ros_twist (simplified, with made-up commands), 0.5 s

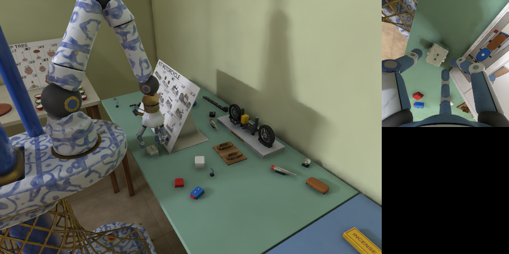R 348 23 54, 0 0 -100, 100 1 0, 46, tips 0 -58 147, 15 9 147, -14 9 146. Base. Camera 72 -803 674, 40 74 -54, 87 -49 -3

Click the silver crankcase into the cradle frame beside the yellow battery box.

twist: {linear: {x: 0.003, y: -0.003, z: -0.056}, angular: {x: 0.00, y: 0.00, z: 0.00}}
gripper: {position: 0.045}
thumb: {thumb_x: 0.000, thumb_y: 0.000, thumb_z: 0.000}
index: {index_x: 0.000, index_y: 0.000, index_z: 0.000}
middle: {middle_x: 0.000, middle_y: 0.000, middle_z: 0.000}
cmd_vel: {linear: {x: 0.000, y: 0.000}, angular: {z: 0.000}}
